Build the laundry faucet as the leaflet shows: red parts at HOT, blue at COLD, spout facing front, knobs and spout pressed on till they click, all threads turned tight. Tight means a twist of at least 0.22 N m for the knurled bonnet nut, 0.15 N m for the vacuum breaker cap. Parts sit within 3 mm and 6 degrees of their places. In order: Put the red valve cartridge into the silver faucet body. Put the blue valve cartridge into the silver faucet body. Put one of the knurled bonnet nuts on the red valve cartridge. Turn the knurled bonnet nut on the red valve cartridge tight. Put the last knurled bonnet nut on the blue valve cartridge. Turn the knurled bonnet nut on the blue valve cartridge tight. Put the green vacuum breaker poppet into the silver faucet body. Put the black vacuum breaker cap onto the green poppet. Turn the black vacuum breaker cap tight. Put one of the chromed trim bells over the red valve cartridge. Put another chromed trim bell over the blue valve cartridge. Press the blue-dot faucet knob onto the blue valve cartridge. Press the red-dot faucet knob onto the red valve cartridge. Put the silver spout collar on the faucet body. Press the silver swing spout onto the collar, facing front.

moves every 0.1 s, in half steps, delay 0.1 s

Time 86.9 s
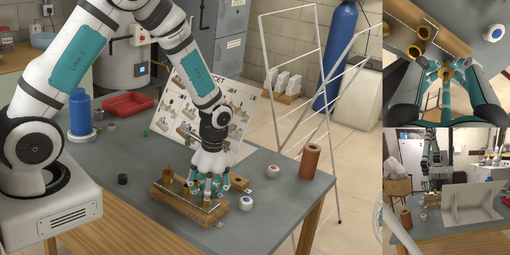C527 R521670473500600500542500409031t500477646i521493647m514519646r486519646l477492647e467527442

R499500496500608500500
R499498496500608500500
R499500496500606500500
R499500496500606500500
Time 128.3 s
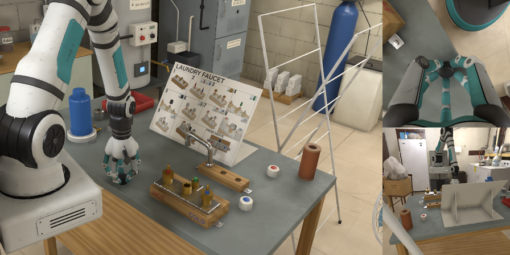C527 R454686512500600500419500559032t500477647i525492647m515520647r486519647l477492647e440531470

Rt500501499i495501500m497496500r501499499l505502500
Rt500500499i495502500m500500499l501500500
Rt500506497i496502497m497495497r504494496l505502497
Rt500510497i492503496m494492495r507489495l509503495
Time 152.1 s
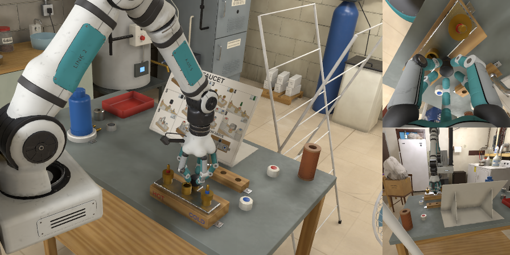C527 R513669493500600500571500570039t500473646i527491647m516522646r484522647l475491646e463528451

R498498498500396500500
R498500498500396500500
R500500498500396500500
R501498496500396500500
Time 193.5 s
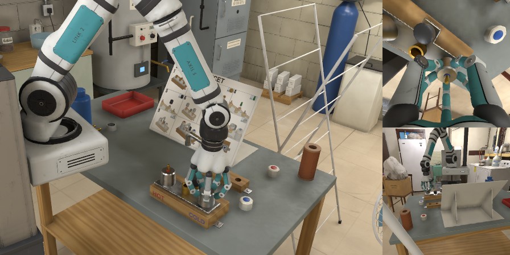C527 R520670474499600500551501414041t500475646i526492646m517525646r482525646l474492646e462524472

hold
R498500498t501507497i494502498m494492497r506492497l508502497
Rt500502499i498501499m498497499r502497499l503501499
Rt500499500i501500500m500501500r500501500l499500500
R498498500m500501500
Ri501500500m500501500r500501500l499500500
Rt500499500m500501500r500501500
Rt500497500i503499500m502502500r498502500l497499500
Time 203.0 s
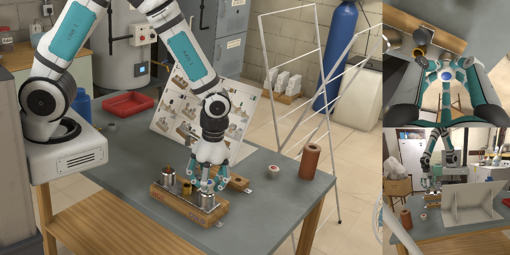C527 R521663474500600500533500406035t500477646i523493645m515521646r484522646l475492646e457521472

R498514498
Rt500521488i474508484m482476483l530510482
R498508498
R498504498
R498500498
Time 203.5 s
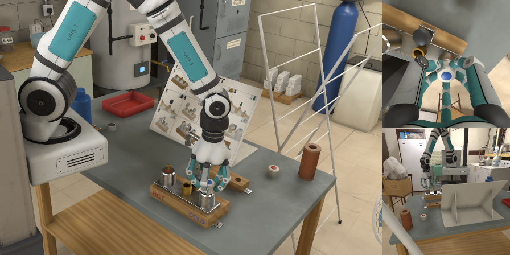C527 R521663474500600500533500406035t500477646i523493645m516521646r484522646l475492646e457521472

R498496498
hold
R498496498
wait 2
Rt500511495i486504493m490487493r509487493l516505493
Rt500501500i499500500m500499500r500499500l501500500
Rt500499500i501500500m500501500r500501500l499500500
hold
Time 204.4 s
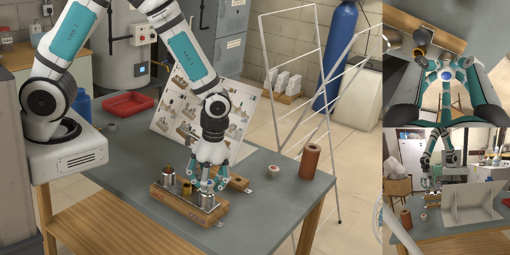C527 R521663474500600500533500406037t500476646i524493646m516522646r483522646l475492647e457521472

Rt500500499i500500499m500500499r500500499l500500499
Rt500500499i500500499m500500499r500500499l500500499
Rt500495499i504499499m503504499r497503499l496499499
Rt500490500i509497500m505508500r494508500l492498500
Rt500489500i510497500m505508500l491497500
Rt500493501i507497501m503505501r497505501l495498501
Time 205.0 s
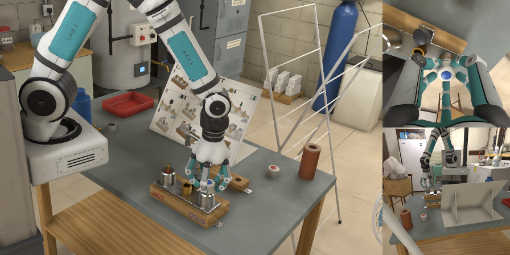C527 R521663474500600500533500406048t500469646i528491645m519526646r481526646l470491646e456521472

Ri503499501m501501501r500501501
Rr501499500
Rt500501500
hold
R498500500
hold
R498492500
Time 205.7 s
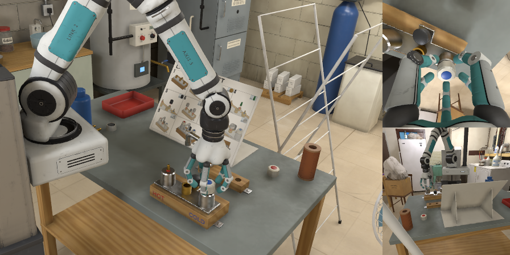C527 R521663474500600500533500406058t500463647i535489647m522530647r478530646l465489647e456521472

R500474500
R502462502501500496500
R504456509501502486500
R514460521500502478500
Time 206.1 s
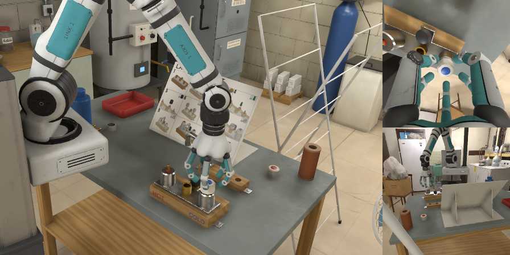C527 R521657474503600501533500406058t500463647i535489647m522530647r478530646l465489647e453519472

R525472536504500472500
R538488544504500468500
R543498549507500467500
R545508550509498467500
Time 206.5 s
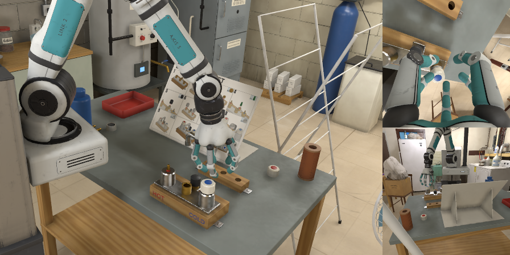C527 R529652483525597502532494405058t500463647i535489647m522530647r478530646l465489647e445516474

R544516546508498469500
R546522544509498467500
R548526546509498465500
R549532549511498465500
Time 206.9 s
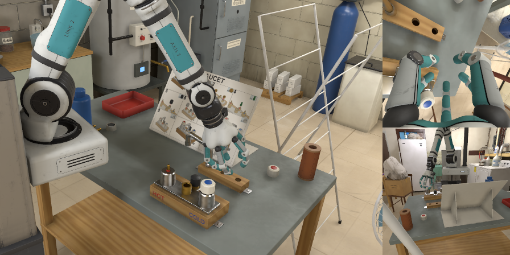C527 R540656493547588508531492405058t500463647i535489647m522530647r478530646l465489647e450518477

R555536552513500466500
R560536557515498468500
R565534560516498473500
R569528563514498482500
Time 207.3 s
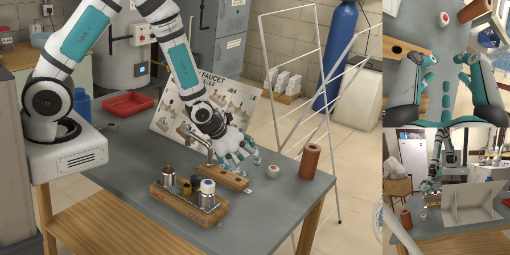C527 R553663505566574516530494405058t500463647i535489647m522530647r478530646l465489647e463526482

R573518566509498494500
R572510567505498505500
R568504569502498519500
R561500563496500528500
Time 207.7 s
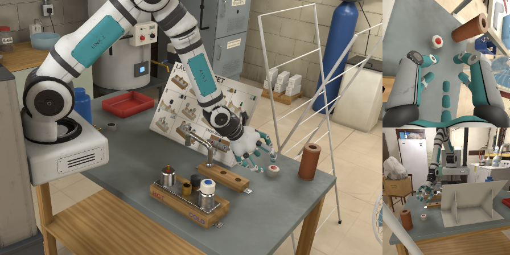C527 R568667518568570521531498405058t500463647i535489647m522530647r478530646l465489647e474535489

R549498551493500533500
R536498542491500535500
R530498533489500535500
R523500527489502535500
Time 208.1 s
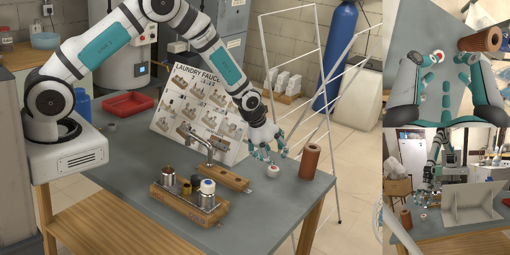C527 R579668530547587516531501405058t500463647i535489647m522530647r478530646l465489647e479542494

R518502520489502536500
R515502515489502536500
R512504511489504535500
R507506507487504534500
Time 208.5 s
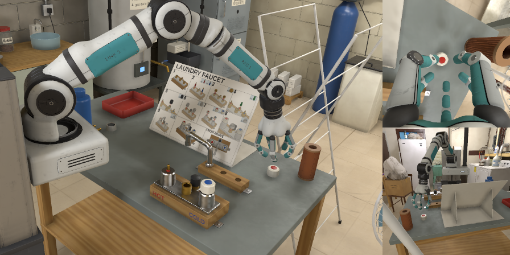C527 R583669535521597508529502404058t500463647i535489647m522530647r478530646l465489647e486554498

R504508503487504534500
R502516500491502525500
R500530500496500511500
R498530500
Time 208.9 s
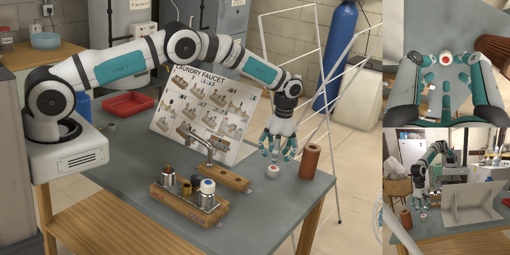C527 R584672536501600500526500404058t500463647i535489647m522530647r478530646l465489647e494571501

R496514497
hold
hold
hold
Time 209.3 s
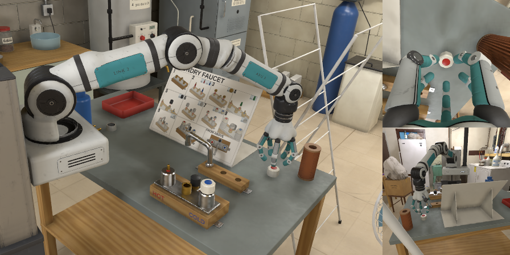C527 R584675535500600500527500404058t500463647i535489647m522530647r478530646l465489647e495574502

R500516502
R501532504
R499542504
R500540502
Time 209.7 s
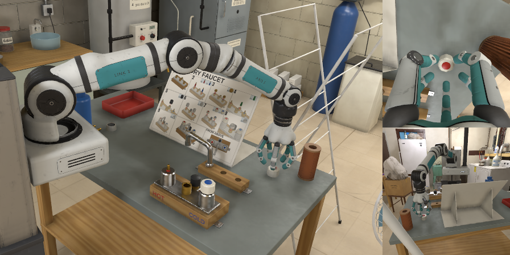C527 R584680536500600500527500404058t500463647i535489647m522530647r478530646l465489647e496577502

R498534500
R498522500
R498510498
R498502498
